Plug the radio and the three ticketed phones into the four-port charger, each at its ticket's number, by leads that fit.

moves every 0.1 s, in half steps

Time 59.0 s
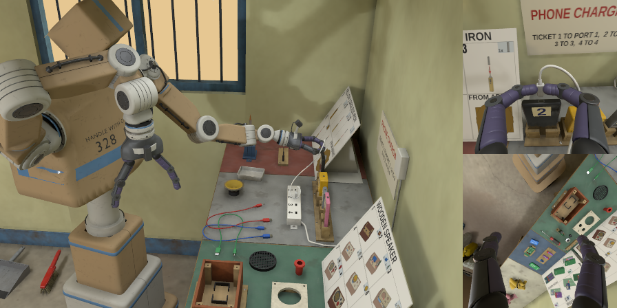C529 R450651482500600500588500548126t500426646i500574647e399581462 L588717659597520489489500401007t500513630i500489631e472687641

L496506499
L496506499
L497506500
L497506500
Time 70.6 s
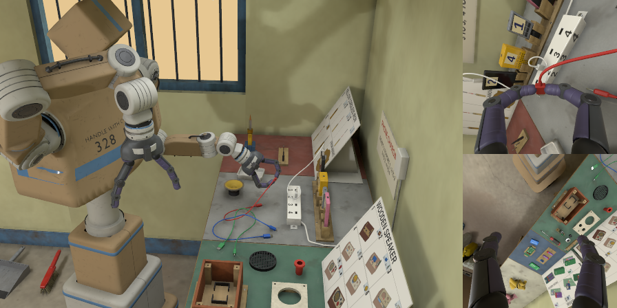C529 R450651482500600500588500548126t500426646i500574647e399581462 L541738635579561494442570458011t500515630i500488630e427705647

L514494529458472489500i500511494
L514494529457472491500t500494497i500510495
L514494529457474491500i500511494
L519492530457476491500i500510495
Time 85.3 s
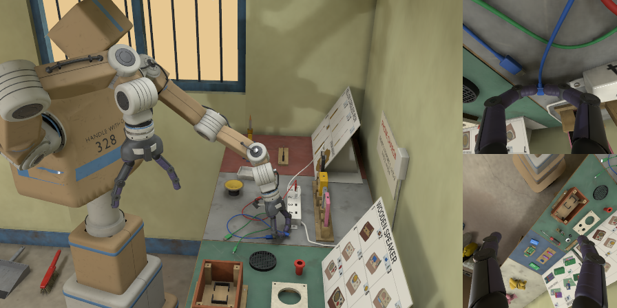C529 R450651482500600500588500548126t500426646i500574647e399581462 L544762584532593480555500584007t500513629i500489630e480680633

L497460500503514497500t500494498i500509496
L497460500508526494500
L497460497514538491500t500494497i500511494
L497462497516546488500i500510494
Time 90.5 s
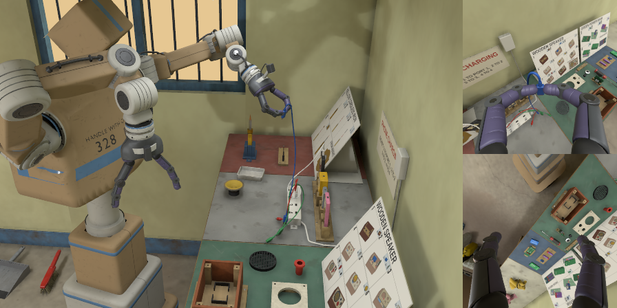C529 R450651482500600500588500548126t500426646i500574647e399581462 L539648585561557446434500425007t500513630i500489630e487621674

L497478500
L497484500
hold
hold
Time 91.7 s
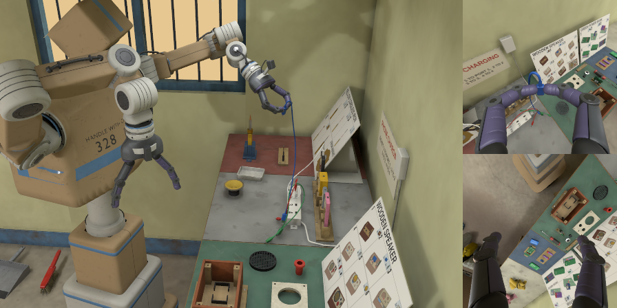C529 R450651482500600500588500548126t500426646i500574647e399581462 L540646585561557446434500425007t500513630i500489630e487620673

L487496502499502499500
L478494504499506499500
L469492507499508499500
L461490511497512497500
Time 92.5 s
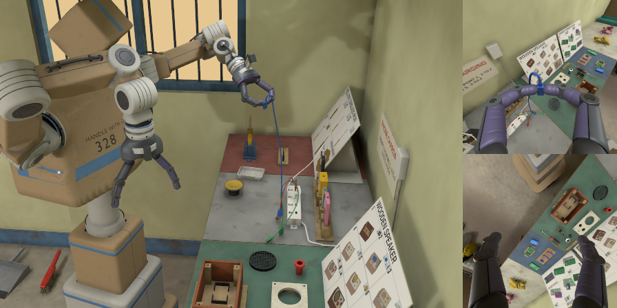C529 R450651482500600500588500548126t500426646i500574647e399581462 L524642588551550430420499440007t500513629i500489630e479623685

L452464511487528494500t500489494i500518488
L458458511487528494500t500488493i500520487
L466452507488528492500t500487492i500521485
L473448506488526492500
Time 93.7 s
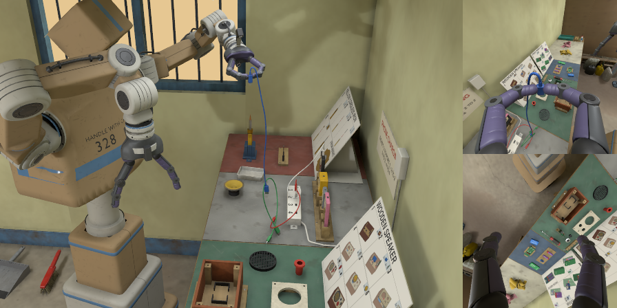C529 R450651482500600500588500548126t500426646i500574647e399581462 L514622591530534411405500468007t500513630i500489630e469625695

hold
hold
hold
hold
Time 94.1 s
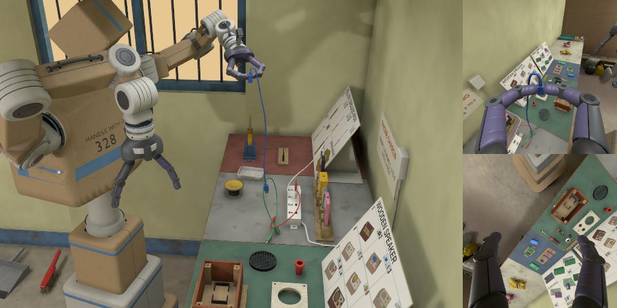C529 R450651482500600500588500548126t500426646i500574647e399581462 L514623590530534411405500468007t500513630i500489630e469625695

hold
hold
hold
L494494489501502501500
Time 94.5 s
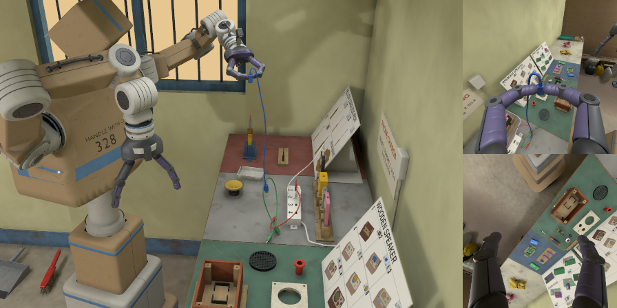C529 R450651482500600500588500548126t500426646i500574647e399581462 L514623590530534411405500468007t500513630i500489630e469625695

L492492479503502500500
L488490468507502501500
L484488458510504501500e536474463
L482488446514506502500e544462448
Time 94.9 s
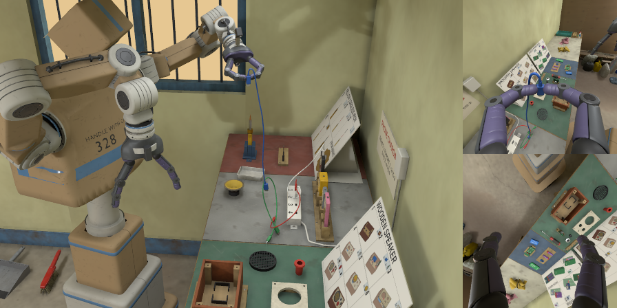C529 R450651482500600500588500548126t500426646i500574647e399581462 L512621583527540412404501471007t500513630i500489630e474622690

L478494440519508503500
L477502439521508503500
L476510440523510502500
L474518445523510502500
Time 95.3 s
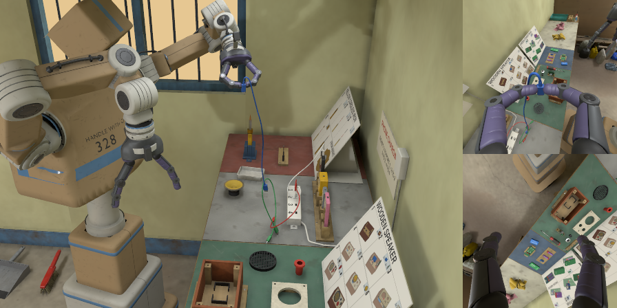C529 R450651482500600500588500548126t500426646i500574647e399581462 L508623572521552417403502477007t500513630i500489630e484613676

L475528450523510504500
L475538456523510504500
L477542463521512503500
L477548469521512503500
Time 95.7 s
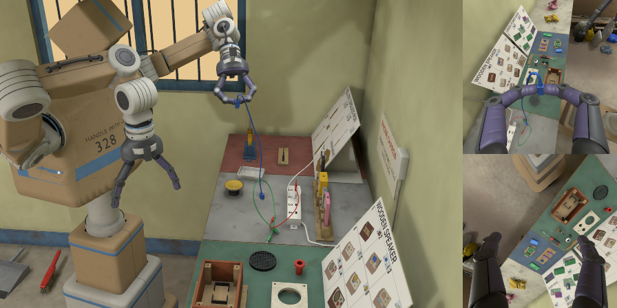C529 R450651482500600500588500548126t500426646i500574647e399581462 L503632561511567427401502487007t500513630i500489630e489608662

L480550474520510505500
L481546480516508503500
L484538485511506502500e504496477
L487530491507504501500e501492487
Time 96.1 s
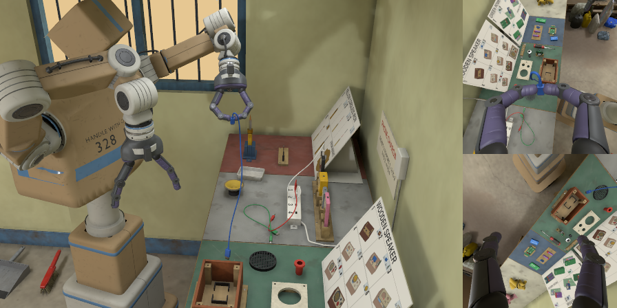C529 R450651482500600500588500548126t500426646i500574647e399581462 L500643557505575434400500492007t500513630i500489630e491607654

L491522495504504501500e501496490
L493516499503502500500e501500493
L494510500503500500500
hold
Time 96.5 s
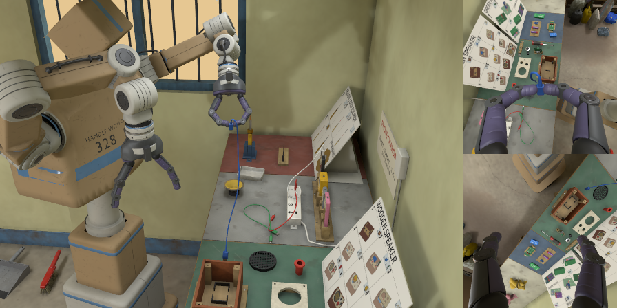C529 R450651482500600500588500548126t500426646i500574647e399581462 L499646556504577436400500494007t500513630i500489630e491606653

L497498500
hold
hold
hold
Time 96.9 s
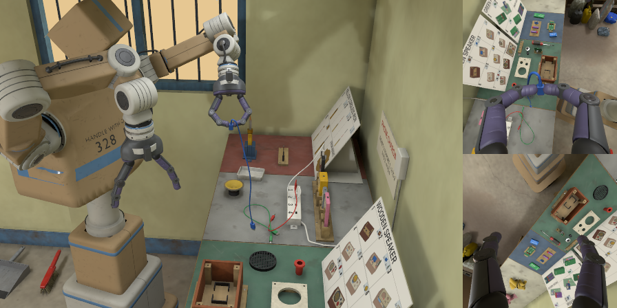C529 R450651482500600500588500548126t500426646i500574647e399581462 L499646556504577436400500494007t500513630i500489630e491606653

hold
L497498503
hold
hold
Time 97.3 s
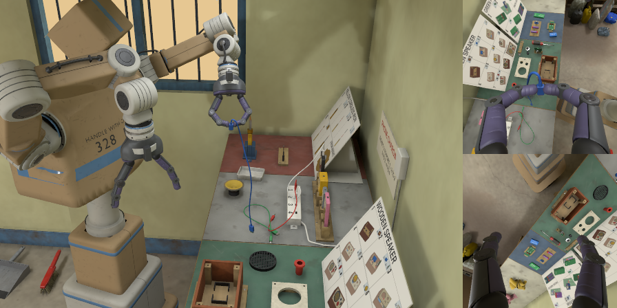C529 R450651482500600500588500548126t500426646i500574647e399581462 L499646557504577436400500493007t500513630i500489630e491606653

hold
hold
hold
hold
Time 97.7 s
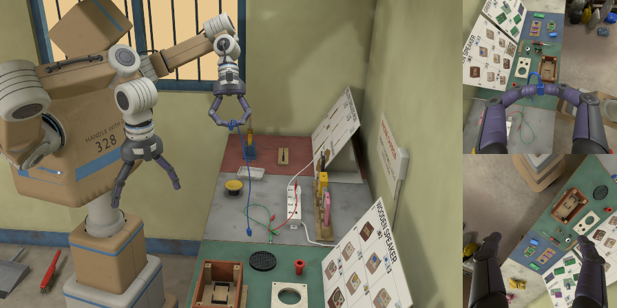C529 R450651482500600500588500548126t500426646i500574647e399581462 L499646557504577436400500493007t500513630i500489630e491606653

hold
hold
hold
hold
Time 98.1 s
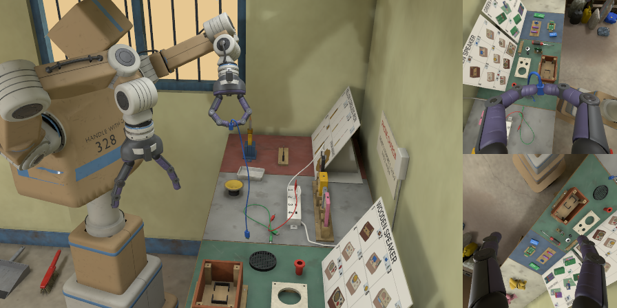C529 R450651482500600500588500548126t500426646i500574647e399581462 L499646557504577436400500494007t500513630i500489630e491606653

hold
hold
hold
hold
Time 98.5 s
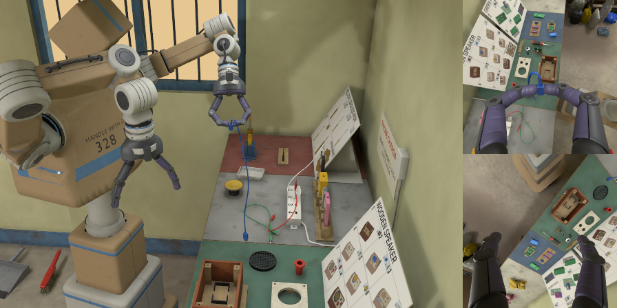C529 R450651482500600500588500548126t500426646i500574647e399581462 L499646557504577436400500494007t500513630i500489630e491606653

hold
hold
hold
hold
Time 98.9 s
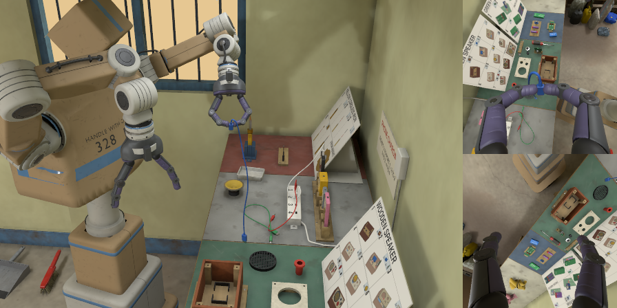C529 R450651482500600500588500548126t500426646i500574647e399581462 L499646557504577436400500494007t500513630i500489630e491606653

hold
hold
hold
hold
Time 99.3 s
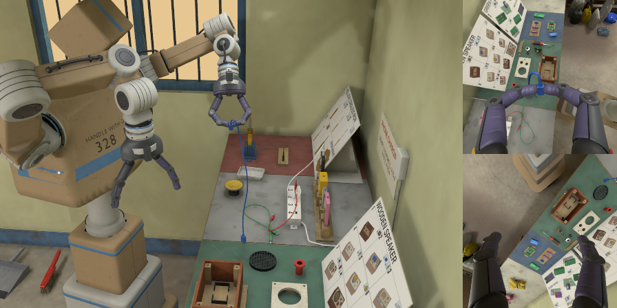C529 R450651482500600500588500548126t500426646i500574647e399581462 L499646557504577436400500494007t500513630i500489630e491606653

hold
hold
hold
hold
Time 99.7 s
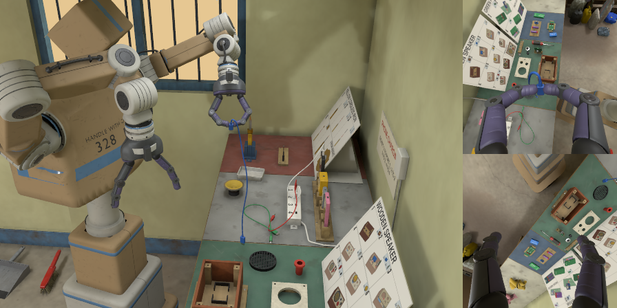C529 R450651482500600500588500548126t500426646i500574647e399581462 L499646557504577436400500494007t500513630i500489630e491606653

hold
hold
hold
hold
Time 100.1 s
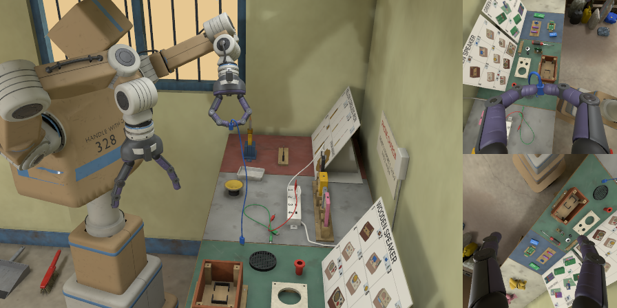C529 R450651482500600500588500548126t500426646i500574647e399581462 L499646557504577436400500494007t500513630i500489630e491606653

hold
hold
hold
hold
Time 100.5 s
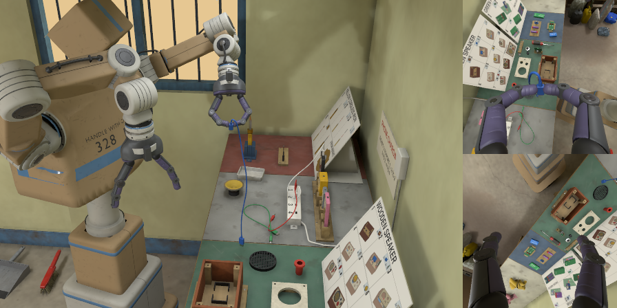C529 R450651482500600500588500548126t500426646i500574647e399581462 L499646557504577436400500494007t500513630i500489630e491606653

hold
hold
hold
hold
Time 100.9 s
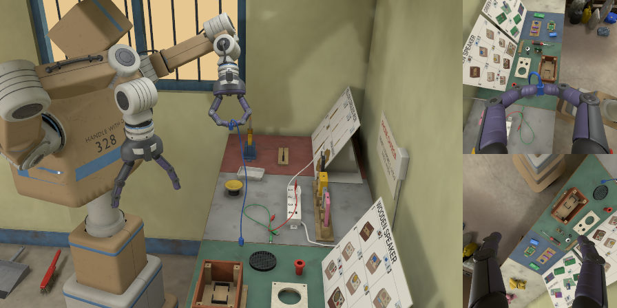C529 R450651482500600500588500548126t500426646i500574647e399581462 L499646557504577436400500494007t500513630i500489630e491606653

hold
hold
hold
hold
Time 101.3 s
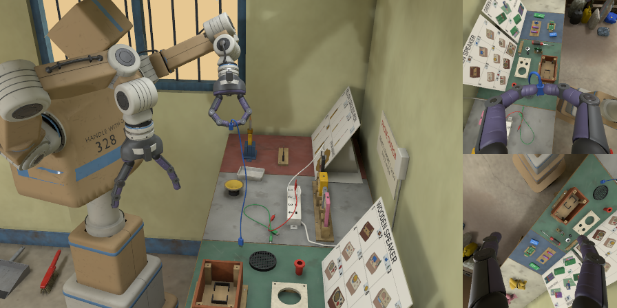C529 R450651482500600500588500548126t500426646i500574647e399581462 L499646557504577436400500494007t500513630i500489630e491606653

hold
hold
hold
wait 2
L496516502
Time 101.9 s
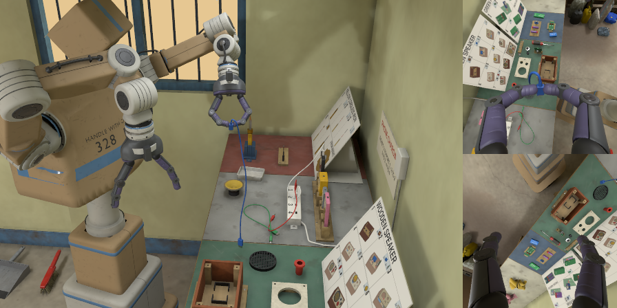C529 R450651482500600500588500548126t500426646i500574647e399581462 L499646557504577436400500494007t500513630i500489630e491606653

L497540503
L499562507
L501580514499498501500
L501594528498486509500
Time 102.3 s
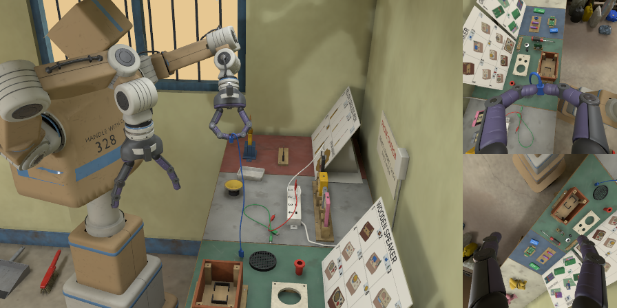C529 R450651482500600500588500548126t500426646i500574647e399581462 L499659558504577436400500493007t500513630i500489630e493614656

L504602544498474514500
L506598559499464516500
L508588572499456516500
L514578580498452514500t500493496i500513492
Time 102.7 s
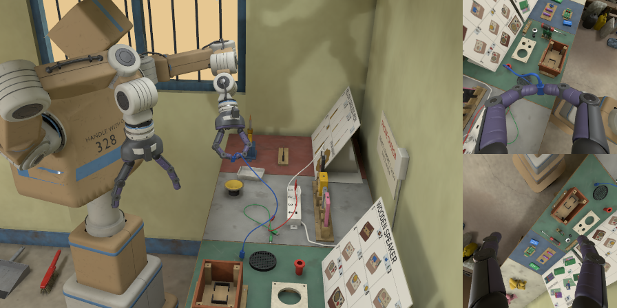C529 R450651482500600500588500548126t500426646i500574647e399581462 L501681570512577437406488468007t500513630i500489630e491628668

L524570584496448510500
L545560578494446503500t500493497i500511493
L563548565496446496500i500513492e475526540
L579534544495446488500t500491496i500515491e492518515
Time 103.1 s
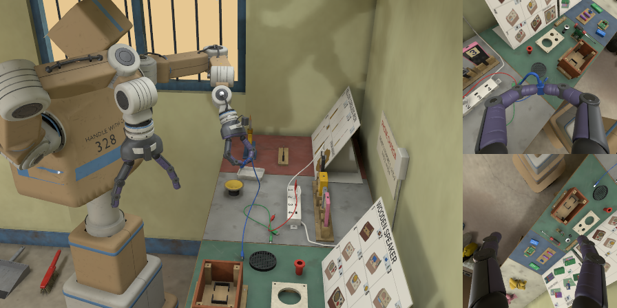C529 R450651482500600500588500548126t500426646i500574647e399581462 L511694586533575443426483435007t500513630i500489630e484636680

L591522525495448482500t500490495i500517489
L595514511495450476500t500488493i500519487
L598508502494452471500t500487492i500521485
L599508498495454466500t500486491i500523483
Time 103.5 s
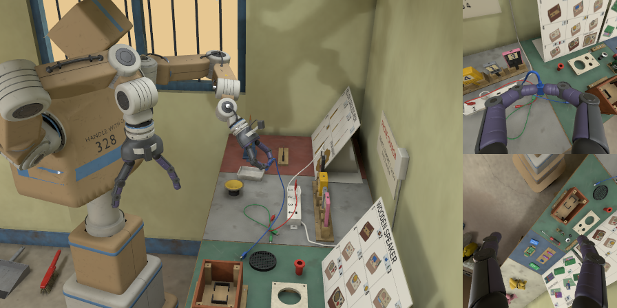C529 R450651482500600500588500548126t500426646i500574647e399581462 L529698591559567455449489415007t500513630i500489630e486641676

L599512495497456465500
L600518490498458463500e528532431
L604524489499462462500e537504405
L607528489501470466500e537494390
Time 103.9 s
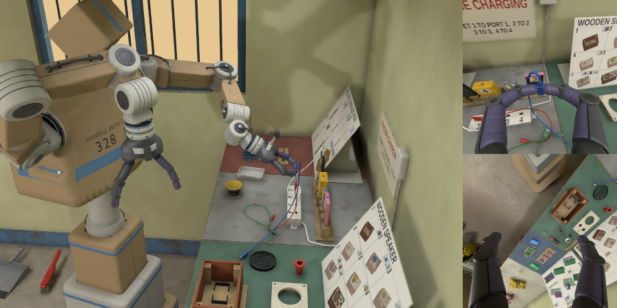C529 R450651482500600500588500548126t500426646i500574647e399581462 L555704591586547481480497402007t500513630i500489630e492647662

L607534486503480473500
L588540485501492484500
L570546488t500485490i500523484
L546540490
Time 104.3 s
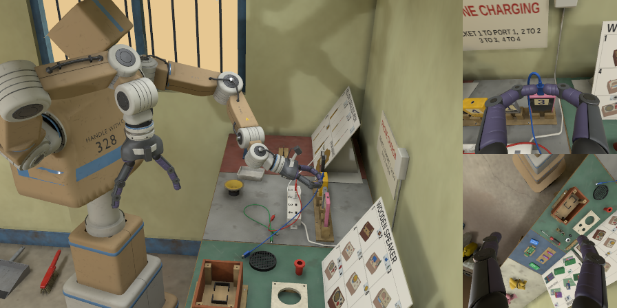C529 R450651482500600500588500548126t500426646i500574647e399581462 L575714589593536490489500401007t500513630i500489630e495651644

L529530491
L517518493
L508508494
Lt500486491i500521486
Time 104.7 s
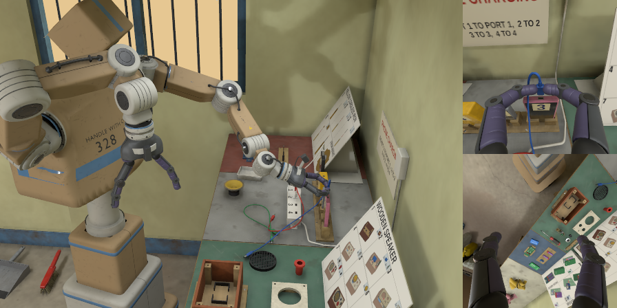C529 R450651482500600500588500548126t500426646i500574647e399581462 L580719588593536489489500401007t500513630i500489630e494656639

L500498497t500490494i500516490
Lt500493496i500512494
hold
hold
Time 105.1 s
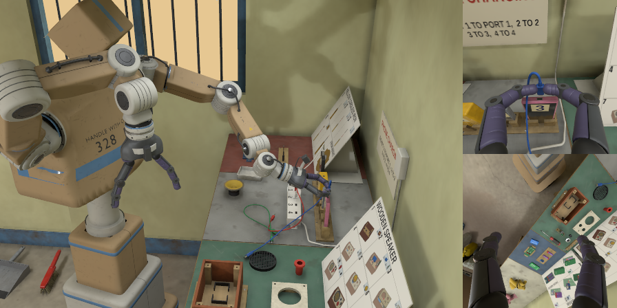C529 R450651482500600500588500548126t500426646i500574647e399581462 L580720588593536489488500401007t500513630i500489631e494656638

hold
hold
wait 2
L496496502500498503500
L492498503
